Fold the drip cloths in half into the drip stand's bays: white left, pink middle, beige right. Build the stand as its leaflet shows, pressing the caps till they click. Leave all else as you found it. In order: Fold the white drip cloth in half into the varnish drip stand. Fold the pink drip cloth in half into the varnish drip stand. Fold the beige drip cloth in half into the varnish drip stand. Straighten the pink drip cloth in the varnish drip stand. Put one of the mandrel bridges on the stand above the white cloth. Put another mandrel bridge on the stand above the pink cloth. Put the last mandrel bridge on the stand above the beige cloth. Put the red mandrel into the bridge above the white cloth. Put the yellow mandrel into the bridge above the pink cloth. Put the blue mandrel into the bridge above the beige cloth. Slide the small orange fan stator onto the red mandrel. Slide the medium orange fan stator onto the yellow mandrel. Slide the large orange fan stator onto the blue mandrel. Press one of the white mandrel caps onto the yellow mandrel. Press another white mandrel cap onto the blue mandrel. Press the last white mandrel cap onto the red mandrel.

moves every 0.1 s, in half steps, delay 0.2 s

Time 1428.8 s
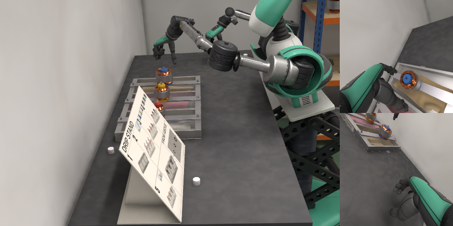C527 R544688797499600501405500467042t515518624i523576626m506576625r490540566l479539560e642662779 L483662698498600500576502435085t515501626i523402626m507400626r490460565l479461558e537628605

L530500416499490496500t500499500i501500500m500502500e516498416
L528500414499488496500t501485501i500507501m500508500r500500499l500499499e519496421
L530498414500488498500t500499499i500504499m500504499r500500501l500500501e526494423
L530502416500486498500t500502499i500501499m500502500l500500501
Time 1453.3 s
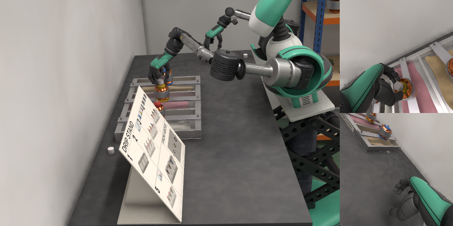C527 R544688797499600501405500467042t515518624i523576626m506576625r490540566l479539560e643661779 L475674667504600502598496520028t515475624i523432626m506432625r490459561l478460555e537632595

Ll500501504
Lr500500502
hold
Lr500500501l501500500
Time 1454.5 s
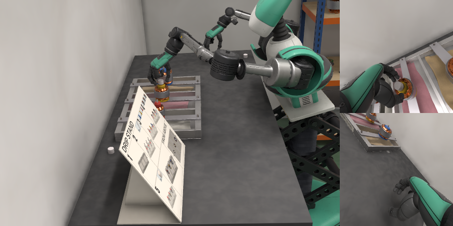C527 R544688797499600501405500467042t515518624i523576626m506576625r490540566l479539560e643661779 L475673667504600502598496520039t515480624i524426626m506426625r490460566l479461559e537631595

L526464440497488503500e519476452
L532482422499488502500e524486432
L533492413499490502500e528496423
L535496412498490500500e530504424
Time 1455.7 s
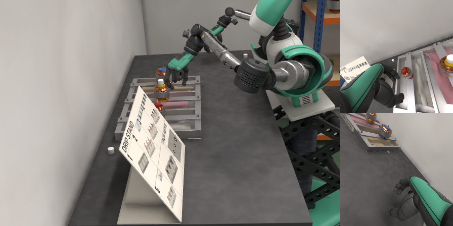C527 R544688797499600501405500467042t515518624i523576626m506576625r490540566l479539560e643661780 L496662622500600500591500541039t515480624i524426626m506426625r490460566l479461559e559630555

L543500419500488498500
L541498417500490500500
L538500416500490500500
L536500414500488498500
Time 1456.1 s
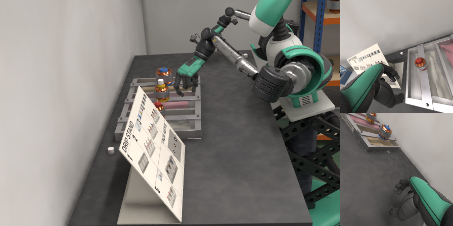C527 R544688797499600501405500467042t515518624i523576626m506576625r490540566l479539560e643661779 L505661604500600500587500549039t515480624i524426626m506426625r490460566l479461559e573634544

L534500415500488498500
L534502415500490498500
L534502415498490499500
L533502417498488500500
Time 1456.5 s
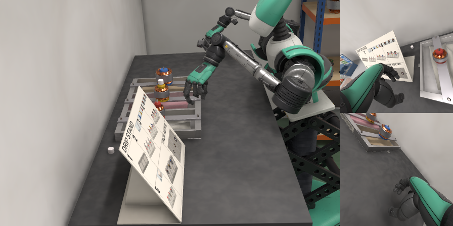C527 R544688797499600501405500467042t515518624i523576626m506576625r490540566l479539560e643661779 L512661588500600500584500555039t515480624i524426626m506426625r490460566l479461559e585639538

L526502431500490500500
L519500452500494500500
L508500475
hold
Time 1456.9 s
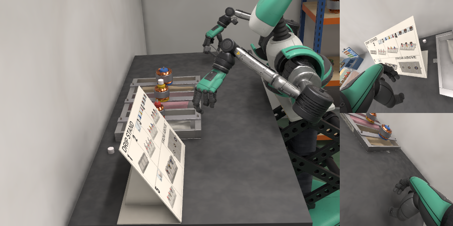C527 R544688797499600501405500467042t515518624i523576626m506576625r490540566l479539560e643661779 L519662569500600500579500561039t515480624i524426626m506426625r490460566l479461559e601646534

hold
hold
B500500499
B499497490
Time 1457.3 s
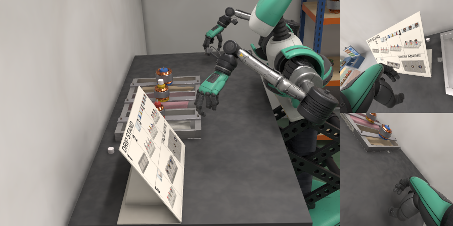C527 R544688797499600501405500467042t515518624i523576626m506576625r490540566l479539560e643661779 L520662568500600500579500562039t515480624i524426626m506426625r490460566l479461559e601646534

B496493474
B494489458
B492486445
B490484437
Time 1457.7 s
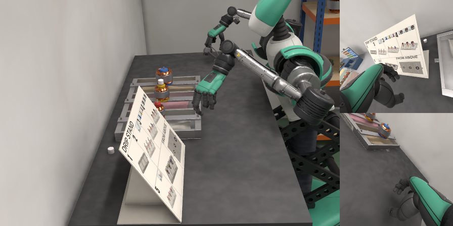C527 R552688803500600502404500472042t515518624i523576626m506576625r490540566l479539560e652661781 L515662575500600500582500558039t515480624i524426626m506426625r490460566l479461559e594646539

B490484436
B491486441
B493488451
B495492466
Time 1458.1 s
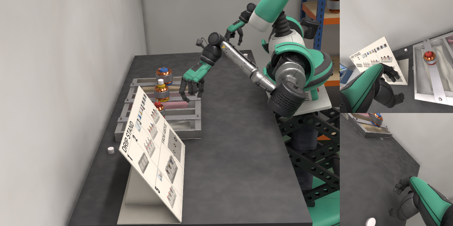C527 R583688821500600501400500490042t515518624i523576626m506576625r490540566l479539560e678661781 L506662604500600500591500542039t515480624i524426626m506426625r490460566l479461559e576646553

B498496484
hold
hold
hold
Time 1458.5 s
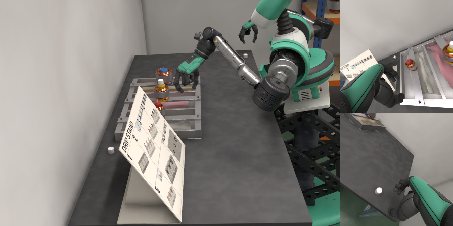C527 R598688827499600501400499499042t515518624i523576626m506576625r490540566l479539560e686661779 L503662617500600500594501534039t515480624i524426626m506426625r490460566l479461559e570646559

hold
R497502495500496500500
R490504486500490500500i500499500
R486506479500484500500m500499500
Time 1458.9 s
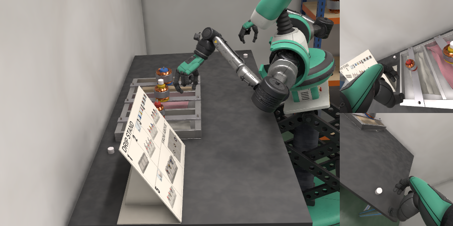C527 R598688827500600502400500499042t515518624i523576626m506576625r490540566l479539560e686661779 L503662617500600500594500534039t515480624i524426626m506426625r490460566l479461559e570646559

R484510477498480500500
R484516477498480500500t500501500
R486520479498480499500t500500501i500499500
R489522480500478498500t500501500
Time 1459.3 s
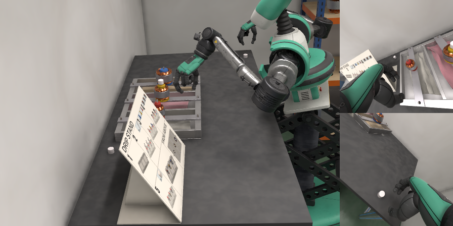C527 R595690822499600501401499486041t515518624i523575626m506575625r490540566l479539560e685661781 L503662616500600500594500534039t515480624i524426626m506426625r490460566l479461559e570646559

R489524480500478500500
R491528482498480500500m500499500
R494530485498484500500
R496526491500488500500
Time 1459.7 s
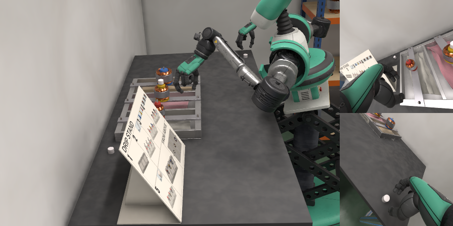C527 R592695818500600500404500470040t515519624i523574626m506575625r490540566l479539560e683661783 L503662617500600500594500534039t515480624i524426626m506426625r490460566l479461559e570646559

R497518495500492500500
R500510498500496500500
hold
hold
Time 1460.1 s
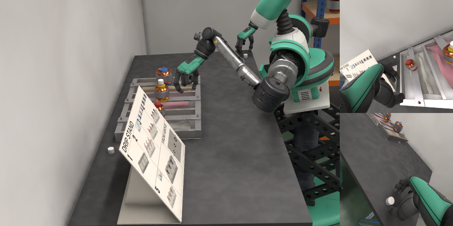C527 R591700816500600500407500463039t515519624i523574626m506574625r490540566l479539560e683661783 L503662617500600500594500534039t515480624i524426626m506426625r490460566l479461559e570646559

hold
R502500500t500501500
R504504499
R504508501
R502510501e501510498
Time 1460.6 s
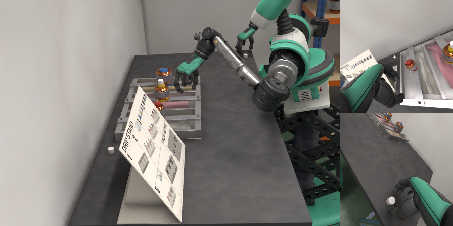C527 R592700816500600500407500463039t515520624i523574626m506574625r490540566l479539560e683661783 L503662617500600500594500534039t515480624i524426626m506426625r490460566l479461559e570646559

R500510500
R500510500
R500510500
R500510500
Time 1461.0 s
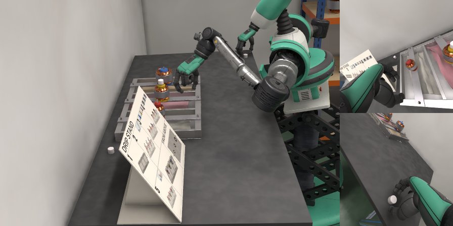C527 R592703816500600500407500463038t515520624i523574626m506574625r490540566l479539560e683662783 L503662617500600500594500534039t515480624i524426626m506426625r490460566l479461559e570646559

R500508500
R500506500
R500504500
R500504500
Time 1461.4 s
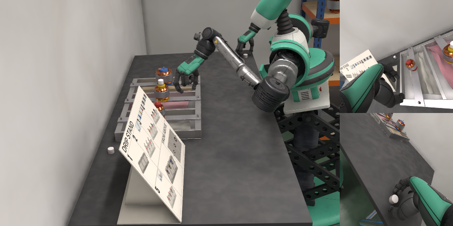C527 R592705816500600500407500463038t515520624i523574626m506574625r490540566l479539560e683662782 L503662617500600500594500534039t515480624i524426626m506426625r490460566l479461559e570646559

hold
hold
hold
hold
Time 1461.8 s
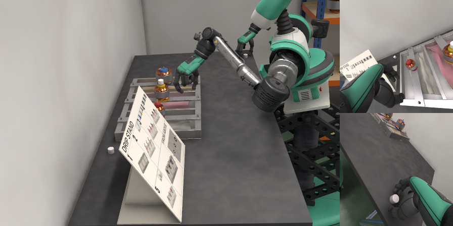C527 R592705816500600500407500463038t515520624i523574626m506574625r490540566l479539560e683662782 L503662617500600500594500534039t515480624i524426626m506426625r490460566l479461559e570646559

Ri500499500
Rt500508499i500495499m500496499r500500499l500500499
Rt500501500i500497500m500498500r499500500l501500500
Rt500506499i500497499m500497499r500500499
Rt501514497i499493499m500493498r500500497l500500498
Rt500501500i500499500m500499500r501500500l500500499
Rt500505499i500496500m500497500r500500499l500500499
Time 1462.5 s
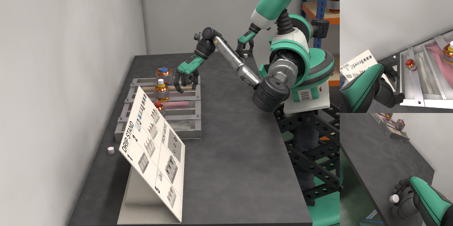C527 R592705816500600500407500463025t516529623i523568625m506569624r490540565l479539559e683662782 L503662617500600500594500534039t515480624i524426626m506426625r490460566l479461559e570646559

Rt499493502i501503501m500499502r500500502l500500501
Rt500503500i500498500m500498500r500500501
Rt501514496i499492498m500493498r500501498l500500499
Rt503526491i498486496m500488495r500500497l501500497
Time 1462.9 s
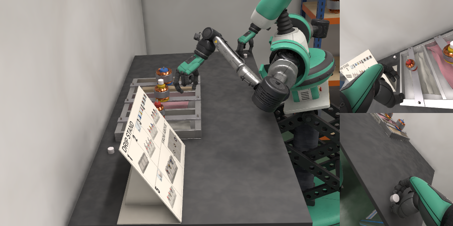C527 R592705816500600500407500463024t515528624i524568625m506567625r490540565l478539559e683662782 L503662617500600500594500534039t515480624i524426626m506426625r490460566l479461559e570646559

Rt502520493i499489497m500490496r500500497
Rt502520492i499488496m499490496r500500497l501501498
Rt502522492i498487496m499489496l501501498
Rm499488496r500500497l500500498
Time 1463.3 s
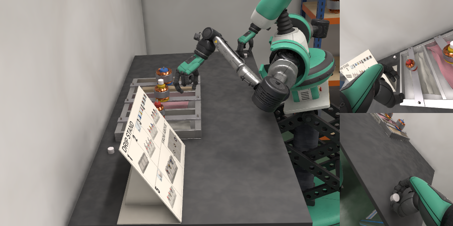C527 R592705816500600500407500463015t516534623i524564625m506564624r490540562l479539556e683662782 L503662617500600500594500534039t515480624i524426626m506426625r490460566l479461559e570646559

Ri498487496l500500498
Rr499501497l500500498
hold
Rl500501498
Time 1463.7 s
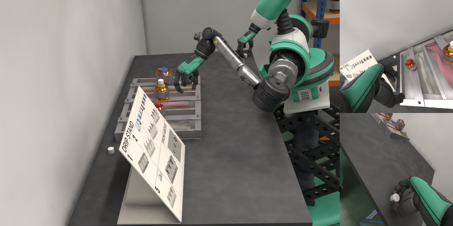C527 R592705816500600500407500463015t516534623i523564625m505564624r491540559l479540554e683662782 L503662617500600500594500534039t515480624i524426626m506426625r490460566l479461559e570646559

hold
Rt501522491r500501499
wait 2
Rr500501499l500501499
hold
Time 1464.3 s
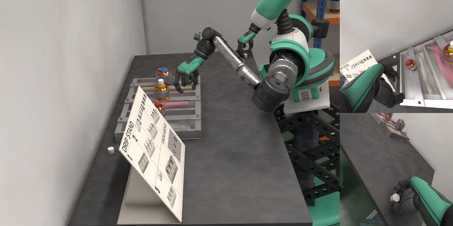C527 R592705816500600500407500463014t516534623i524564625m505564624r490542557l478541551e683662782 L503662617500600500594500534039t515480624i524426626m506426625r490460566l479461559e570646559

hold
R500496498
R500492498
R498484499502498500500
R496474499
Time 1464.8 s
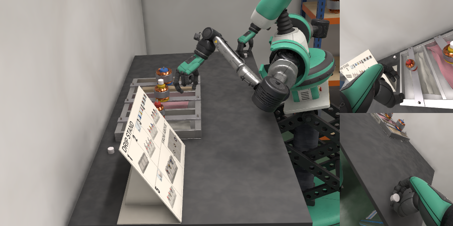C527 R592705816500600500407500463014t515534623i524564625m505564624r490543556l478542551e683662782 L503662617500600500594500534039t515480624i524426626m506426625r490460566l479461559e570646559

R491466496
R483460492
R472460487
R458460482
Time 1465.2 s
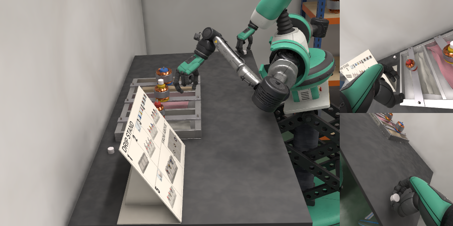C527 R590698815500600501408500462014t515534623i524564625m505564624r490543556l478542551e682661784 L503662617500600500594500534039t515480624i524426626m506426625r490460566l479461559e570646559

R446462475500500502500
R436464469e463492532
R427468465e455488534
R424470462e450484538
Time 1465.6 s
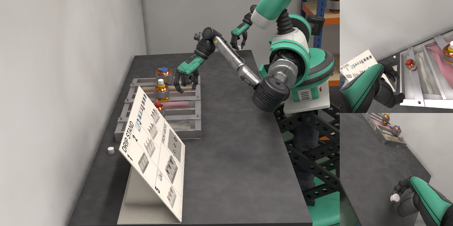C527 R579690810500600501408500462014t515534623i524564625m505564624r490543556l478542551e676659790 L503662617500600500594500534039t515480624i524426626m506426625r490460566l479461559e570646559

R423472458
R425472455
R426474453498500500500
R427472450
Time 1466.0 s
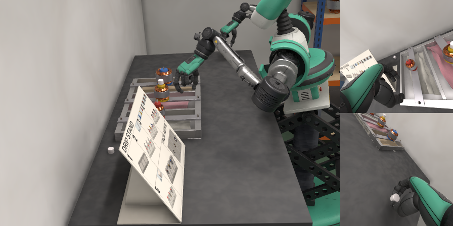C527 R562684801500600501408500462014t515534623i524564625m505564624r490543556l478542551e664655798 L503662617500600500594500534039t515480624i524426626m506426625r490460566l479461559e570646559

R429474448
R430476446
R430476444
R432478443
